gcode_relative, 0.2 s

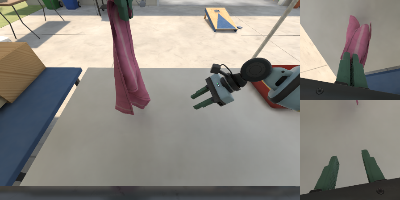R 503 -190 148, 4 63 -77, 100 2 6, 42. L 497 52 456, 22 -1 -98, -76 63 -18, 3. Base. Head 0 50. Camera 189 0 531, 64 0 -77, 0 -100 0

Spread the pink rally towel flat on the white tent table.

T1 G91 G1 X-8.5 Y10.5 Z-4.4 A5.2 B0.9 C-0.2 S44.4
T2 G91 G1 X-0.2 Y-1.7 Z6.4 A-0.6 B-0.5 C2.6 S2.3
